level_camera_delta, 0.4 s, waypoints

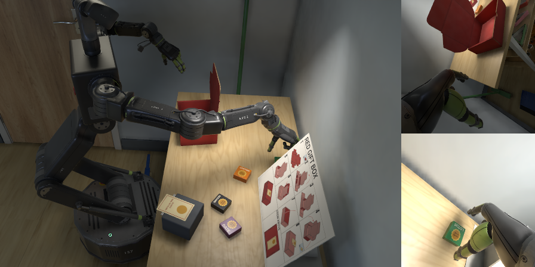R 362 1020 1038, 2 99 -10, 100 -3 -6, 96, tips 15 -10 123, 23 102 125, 6 105 125, -10 41 66, -21 39 60. L -121 971 1593, 23 94 24, -78 3 62, 96, tips 15 12 123, 24 -106 124, 7 -106 125, -10 -40 66, -21 -39 60. Base. Camera 1888, 1 67 74, 100 -2 0

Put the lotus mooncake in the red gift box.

R501560497500500500487t500509501i500498501m500489500l500500500 L500500500t500500500i500500500m500500500r500500500l500500500
